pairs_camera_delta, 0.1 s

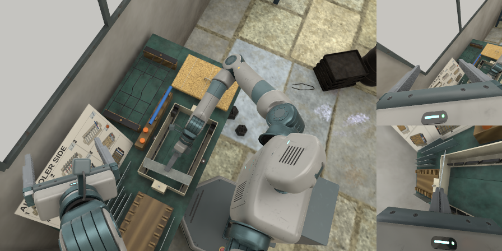R -96 204 1359, -49 79 37, 27 -26 93, 1. L -264 58 615, -48 -41 78, 88 -23 42, 128. Base. Camera 1460, 7 -36 -93

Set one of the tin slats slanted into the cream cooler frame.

R: position x=+0 y=-5 z=+8 rotation rx=+9.7 ry=-0.2 rz=+2.5 grip=-1 | L: position x=-1 y=+0 z=+0 rotation rx=+0.0 ry=+0.0 rz=+0.0 | base forward=+0 left=+0 turn_left=+0.0
